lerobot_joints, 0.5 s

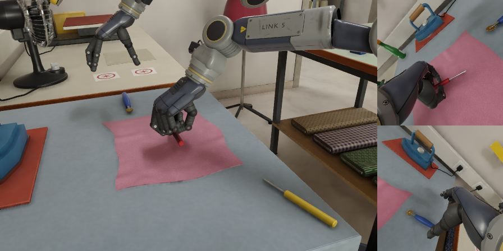R joints 50 54 -57 58 47 -57 -7, 637 -393 126, 0 0 -100, 100 3 0, 96, tips 15 -12 123, 21 106 124, 4 106 125, -13 107 122, -28 104 102. L joints -35 42 -22 42 -18 -61 62, 545 -134 17, 0 1 -100, -100 -3 0, 0, tips 18 -35 106, 19 -56 108, 6 -45 65, -10 -42 58, -21 -41 53. Torso joints 724. Camera 675 456 346, -24 -86 -45, -96 29 -4
{"right_j1.pos": 49.7, "right_j2.pos": 54.3, "right_j3.pos": -57.2, "right_j4.pos": 58.0, "right_j5.pos": 47.4, "right_j6.pos": -56.6, "right_j7.pos": -7.1, "right_grip.pos": 100, "right_thumb_x.pos": 14.9, "right_thumb_y.pos": -12.1, "right_thumb_z.pos": 123.1, "right_index_x.pos": 21.1, "right_index_y.pos": 105.7, "right_index_z.pos": 124.2, "right_middle_x.pos": 3.9, "right_middle_y.pos": 106.3, "right_middle_z.pos": 125.3, "right_ring_x.pos": -12.6, "right_ring_y.pos": 106.7, "right_ring_z.pos": 121.6, "right_little_x.pos": -28.2, "right_little_y.pos": 104.4, "right_little_z.pos": 102.2, "left_j1.pos": -35.0, "left_j2.pos": 41.8, "left_j3.pos": -21.6, "left_j4.pos": 41.9, "left_j5.pos": -18.1, "left_j6.pos": -61.1, "left_j7.pos": 61.7, "left_grip.pos": 0, "left_thumb_x.pos": 17.6, "left_thumb_y.pos": -35.1, "left_thumb_z.pos": 106.0, "left_index_x.pos": 18.9, "left_index_y.pos": -56.1, "left_index_z.pos": 107.8, "left_middle_x.pos": 6.4, "left_middle_y.pos": -44.6, "left_middle_z.pos": 64.8, "left_ring_x.pos": -9.6, "left_ring_y.pos": -41.6, "left_ring_z.pos": 57.8, "left_little_x.pos": -21.5, "left_little_y.pos": -41.0, "left_little_z.pos": 52.5, "t1.pos": 724.2}

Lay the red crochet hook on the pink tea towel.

{"right_j1.pos": 49.6, "right_j2.pos": 54.4, "right_j3.pos": -57.1, "right_j4.pos": 57.8, "right_j5.pos": 47.5, "right_j6.pos": -56.6, "right_j7.pos": -7.2, "right_grip.pos": 100, "right_thumb_x.pos": 14.9, "right_thumb_y.pos": -12.0, "right_thumb_z.pos": 123.1, "right_index_x.pos": 21.1, "right_index_y.pos": 105.6, "right_index_z.pos": 124.3, "right_middle_x.pos": 3.9, "right_middle_y.pos": 106.3, "right_middle_z.pos": 125.3, "right_ring_x.pos": -12.6, "right_ring_y.pos": 106.7, "right_ring_z.pos": 121.6, "right_little_x.pos": -28.2, "right_little_y.pos": 104.3, "right_little_z.pos": 102.2, "left_j1.pos": -35.6, "left_j2.pos": 42.0, "left_j3.pos": -21.9, "left_j4.pos": 38.1, "left_j5.pos": -19.0, "left_j6.pos": -57.6, "left_j7.pos": 64.0, "left_grip.pos": 0, "left_thumb_x.pos": 17.6, "left_thumb_y.pos": -34.0, "left_thumb_z.pos": 106.2, "left_index_x.pos": 18.9, "left_index_y.pos": -57.1, "left_index_z.pos": 107.8, "left_middle_x.pos": 6.4, "left_middle_y.pos": -44.6, "left_middle_z.pos": 64.7, "left_ring_x.pos": -9.8, "left_ring_y.pos": -40.9, "left_ring_z.pos": 58.4, "left_little_x.pos": -20.7, "left_little_y.pos": -40.2, "left_little_z.pos": 53.2, "t1.pos": 724.1}
